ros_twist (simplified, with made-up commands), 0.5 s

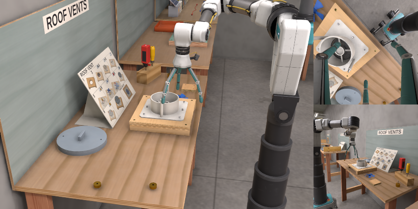R 421 -145 168, 1 0 -100, -30 96 0, 175, tips 0 -96 199, 84 48 200, -83 48 200. Base. Camera 200 1341 850, 20 -88 -43, -98 -22 0

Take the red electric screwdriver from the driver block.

twist: {linear: {x: -0.001, y: 0.000, z: 0.055}, angular: {x: -0.01, y: 0.01, z: 0.00}}
gripper: {position: 0.175}
thumb: {thumb_x: 0.000, thumb_y: 0.000, thumb_z: 0.000}
index: {index_x: 0.000, index_y: 0.000, index_z: 0.000}
middle: {middle_x: 0.000, middle_y: 0.000, middle_z: 0.000}
cmd_vel: {linear: {x: 0.000, y: 0.000}, angular: {z: 0.000}}
